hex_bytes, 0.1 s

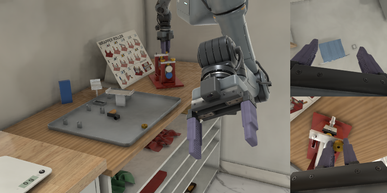R 105 486 2051, 0 100 0, 76 0 66, 24. L 120 291 524, -11 54 -84, 81 -44 -39, 94. Base. Camera 1499, -1 35 94, 100 4 0

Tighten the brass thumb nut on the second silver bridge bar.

8007FF8007F37FDAAAFFB800800800800800800000800800800
